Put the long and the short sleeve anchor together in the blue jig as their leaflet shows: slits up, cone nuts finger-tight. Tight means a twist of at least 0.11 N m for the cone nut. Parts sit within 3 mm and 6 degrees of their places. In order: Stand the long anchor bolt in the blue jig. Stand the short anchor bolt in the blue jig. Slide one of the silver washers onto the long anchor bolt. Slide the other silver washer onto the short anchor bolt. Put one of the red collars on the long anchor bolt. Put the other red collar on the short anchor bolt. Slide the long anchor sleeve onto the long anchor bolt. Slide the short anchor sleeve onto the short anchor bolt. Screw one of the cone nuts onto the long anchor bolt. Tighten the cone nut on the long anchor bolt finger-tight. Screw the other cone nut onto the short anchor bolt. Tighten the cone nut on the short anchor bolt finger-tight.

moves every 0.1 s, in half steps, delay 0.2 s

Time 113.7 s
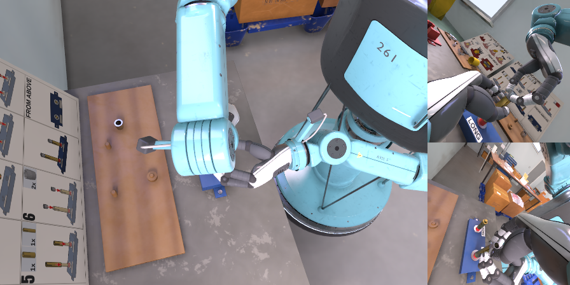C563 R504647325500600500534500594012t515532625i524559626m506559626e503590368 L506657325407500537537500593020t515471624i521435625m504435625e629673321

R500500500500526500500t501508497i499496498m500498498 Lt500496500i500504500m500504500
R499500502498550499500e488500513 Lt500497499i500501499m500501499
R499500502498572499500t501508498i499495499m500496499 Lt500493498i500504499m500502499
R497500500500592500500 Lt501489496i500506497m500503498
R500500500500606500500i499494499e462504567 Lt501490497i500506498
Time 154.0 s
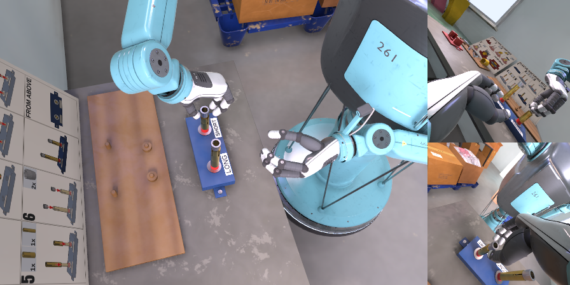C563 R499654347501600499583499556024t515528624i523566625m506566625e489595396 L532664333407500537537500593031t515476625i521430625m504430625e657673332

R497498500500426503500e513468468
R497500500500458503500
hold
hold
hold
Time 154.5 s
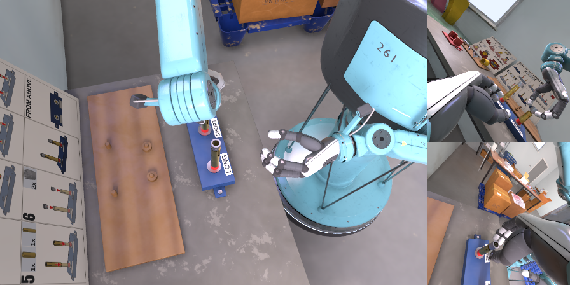C563 R499654347500600500532500595024t515528624i523566625m506566625e492589389 L533664333407500537537500593031t515476625i521431625m504430625e657673332

Rt500505500i500495500m500495500
Ri500491500
R500500500500502500500t500505500i500495500m500495500
Rt500505500i500495500m500495500
R500500500500504500500t500501500i500499500m500499500
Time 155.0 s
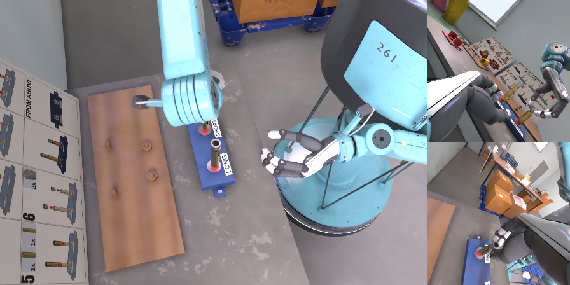C563 R499654347500600500533500594014t515532625i524560626m506561625e492589389 L533664333407500537537500593031t515476625i521430625m504430625e657673332

R500500500500506500500t500504499i500497499m500499499
R500500500500516500500t501506498i499496499m500499499
R500500500500528500500
R500500500498548499500t501507498i499494498m500497499
R498500499498570499500m500496499e491502526
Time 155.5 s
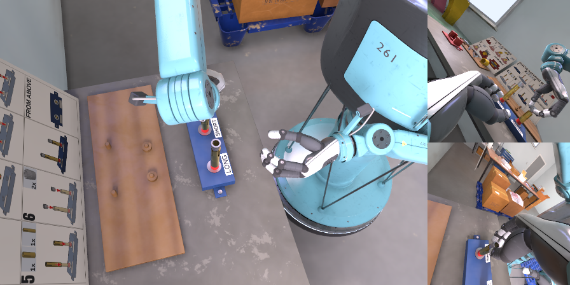C563 R499654347499600501544500590011t515534624i524559626m506560625e491590390 L533664333407500537537500593031t515476625i521430625m504430625e657673332

R497500500500590500500
R497500500500604500500t502507498
R499500502498610499500t502508498e484506577
R499500502498610499500t502509498
R499500502498610499500t502510497i499494498m500496498e495494597
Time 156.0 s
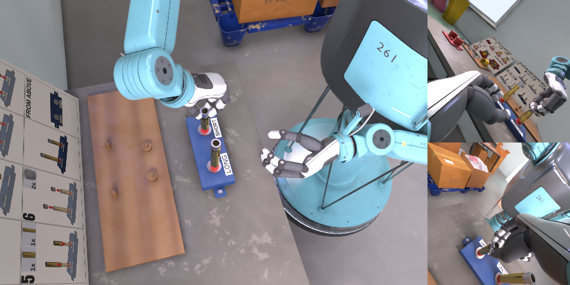C563 R498654347500600500596500528010t514534624i524558625m507559625e488592403 L532664333407500538538500593031t515476625i521431625m504430625e657673332

R499500502498610499500t503510497
R498500503500610500500
R498500503498610499500i498494498e515490599
R499500502497604500500
R500500503499596502500
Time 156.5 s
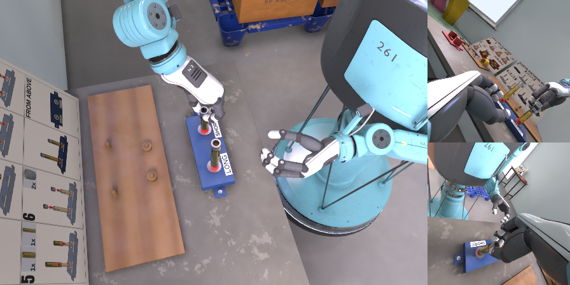C563 R498654347500600501574501433009t515534624i524558625m507558625e489590428 L532664333407500538538500593031t515476625i521430625m504430625e657673332

R502500501500586500500
R502500501498578499500
R504500501498572499500e509498526
R504500501498572499500e504518518 Le500504497
R502500501500576500500e499532504
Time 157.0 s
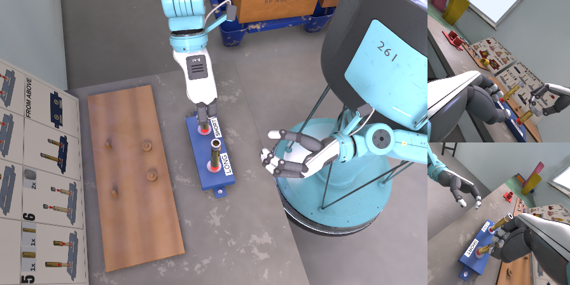C563 R498654347500600501506501400010t515534624i524558625m507558625e493587440 L533664333407500538538500593031t515476625i521430625m504430625e657673332

R499500502500580500500
R500500500499588502500
R501500498499598502500
R501500498498606499500
R501500498498610499500
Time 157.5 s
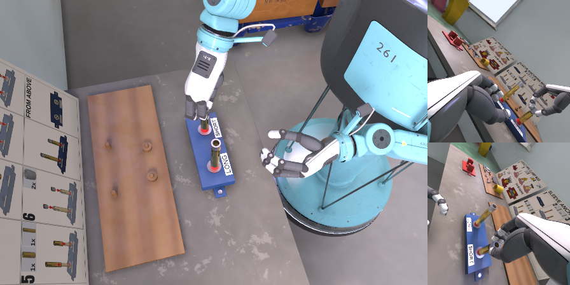C563 R498654348500600500428500431009t515534624i524558625m507558625e490591434 L533664333407500537537500593031t515476625i521430625m504430625e657673331

R501500498500612500500e489492371
R501500498502612501500
R502500497503610500500e510470382
R504500498503610500500e523440391
R503500500503612500500e531438404
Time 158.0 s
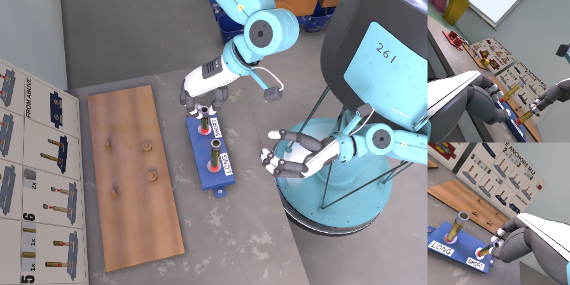C563 R499654347501600499403501524009t515534624i524558625m507558625e488589405 L532664333407500537537500593031t515476625i521431625m504430625e657673332

R500500500503612500500e533454420
R501500498503594500500e548424429 Le502502497
R501500498500568500500e568396433
R501498498500550500500e572408441
R498498499500534500500e553444460
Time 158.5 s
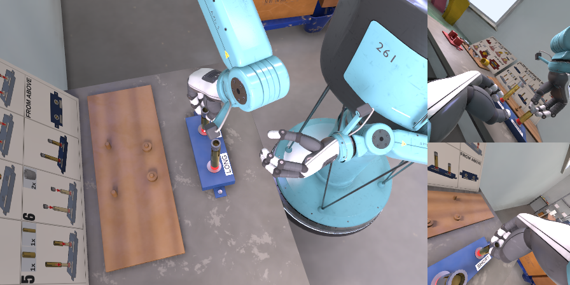C563 R499655347500600500447500585009t516534624i524558625m507558625e500569384 L532664333407500537537500593031t515476625i521430625m504430625e657673332

R498498499500516500500
Rt502508497m499498499
Rt501507498i499495498
hold
R500500500t501504499i500497499m500499499
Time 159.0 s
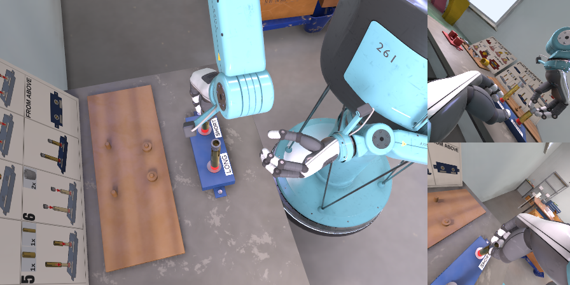C563 R499654347500600500462500592010t515534624i524558625m506558625e507562378 L532664333407500537537500593031t515476625i521430625m504430625e657673331

Rt501500500i500500501m501500500
R500500500500494500500t500499500i500501500m501501500
R500500500500484500500t500498500i499502500m500502500
R500500500500464500500t500498500i500502499m500502500e483508520
R502500501500440500500t500497500i500503500m500503500e462526539
R499502502500416500500t500496500i500506500m500505500e448540559
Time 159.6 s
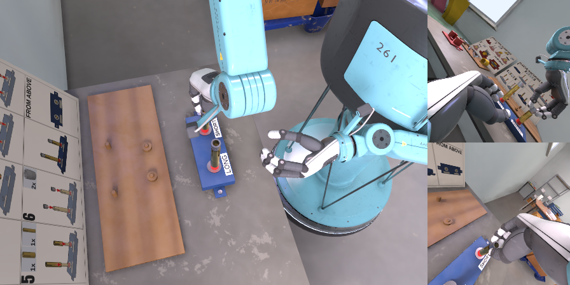C563 R499654347500600500454500589014t516532624i524560626m506560625e505562380 L533664333407500537537500593031t515476625i521430625m504430625e657673331

R497502500500400500500i500505500e449540572
R500502500500392500500i500503500e455538581
R500500500498390499500m500501501e459544596
R500500500498390499500
R499500502499390502500e476540620
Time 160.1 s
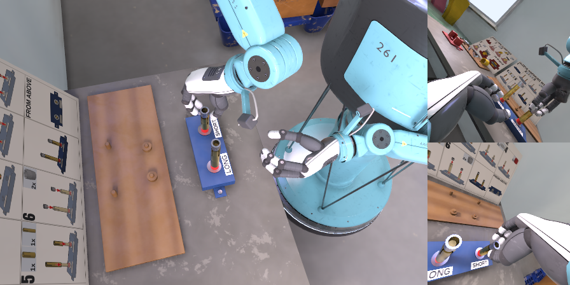C563 R499655347500600501401500514023t515528624i524566625m506565625e493573400 L533664333407500538538500593031t515476625i521430625m504430625e657673331

R500500500499390502500e482554635
R499500502498390499500
R496500502498394499500
R499500502500402500500
R497502500500410500500
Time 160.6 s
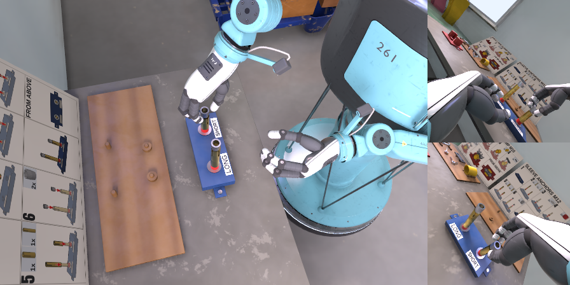C563 R499655347500600501435500424023t515528624i524566625m506566626e491584432 L532664333407500538538500593031t515476625i521431625m504430625e657673332

R498500499500420497500
R496500499498428499500
R496500499498432499500e499510504
R496500499500432500500e496528499
R497500498500428500500e489542487
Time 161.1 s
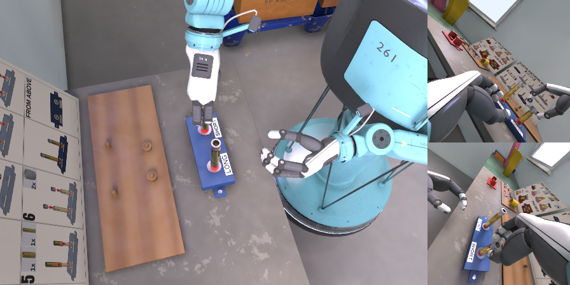C563 R499655347500600501496501400023t515528624i524566625m506566626e493586440 L533664333407500537537500593031t515476625i521430625m504430625e657673332

R498500499500424500500e486546475
R501500498500414500500
R501500498500400500500
R501500498500390500500
R501500498500388500500
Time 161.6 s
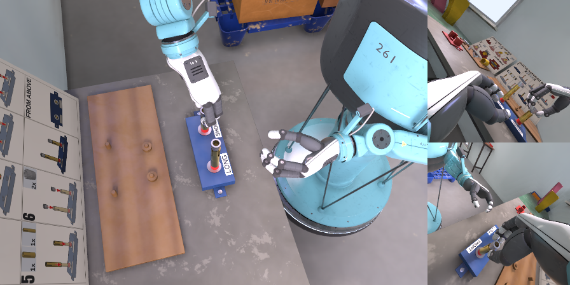C563 R498655347500600501563501422023t515528624i524566625m506566626e489595431 L532664333407500537537500593031t515476625i521431625m504430625e657674331

R501500498500388500500
R500502497502388501500e499498394
R500502497502388501500
R500500500500388503500e512486408
R500502500502388504500
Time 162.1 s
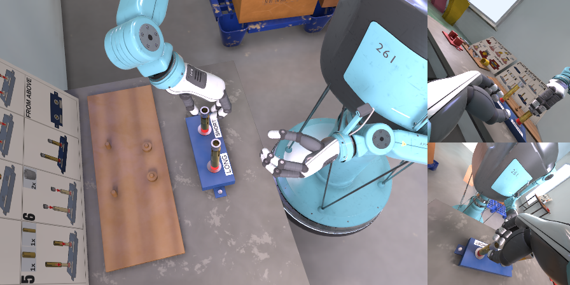C563 R498655347501600499599499513023t515528624i524566625m506566626e488597405 L532664333407500537537500593031t515476625i521430625m504430625e657673332

R500500500502388504500e517480431
R500500500502400504500e516470447
R497498500500420503500
R497500500500450503500
Re504490491
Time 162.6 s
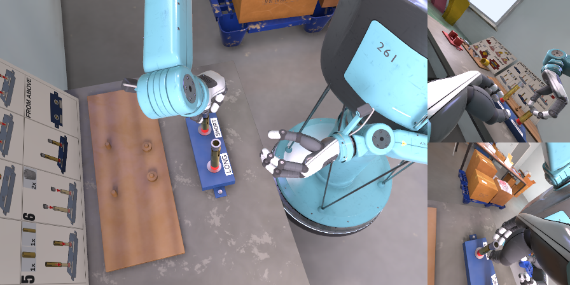C563 R499655347501600500546500589023t515528624i524566625m506566626e491592390 L533664333407500537537500593031t515476625i521430625m504430625e657674332

hold
R501500498500500500500
hold
Rt500501500i500498500m500498500
Rt500505500i500495500m500494500
